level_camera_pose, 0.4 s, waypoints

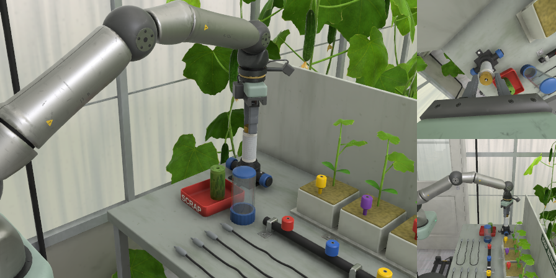R 107 496 1178, 0 100 0, 16 0 -99, 38. Base. Camera 653, 0 41 91, 100 0 0
R527624545500600500516500401038 B500500500

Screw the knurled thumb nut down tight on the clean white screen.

R527624545500600500516500401000
